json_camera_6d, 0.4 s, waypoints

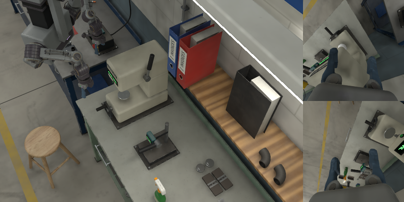R -363 -59 1952, 0 60 80, 36 -75 56, 72. L -323 -330 2153, 0 60 80, 36 -75 56, 72. Base. Camera 2021, 0 -60 -80
{"right": {"position": [-0.363, -0.059, 1.952], "rotation": [-0.932, -0.289, 0.219, 0.362, -0.748, 0.556], "gripper": 0.072}, "left": {"position": [-0.323, -0.330, 2.153], "rotation": [-0.932, -0.289, 0.219, 0.363, -0.748, 0.556], "gripper": 0.072}, "base": [0.000, 0.000, 0.000]}

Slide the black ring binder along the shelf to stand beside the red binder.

{"right": {"position": [-0.363, -0.073, 1.933], "rotation": [-0.932, -0.289, 0.218, 0.362, -0.749, 0.555], "gripper": 0.072}, "left": {"position": [-0.323, -0.344, 2.135], "rotation": [-0.932, -0.289, 0.218, 0.362, -0.749, 0.555], "gripper": 0.072}, "base": [0.000, 0.000, 0.000]}
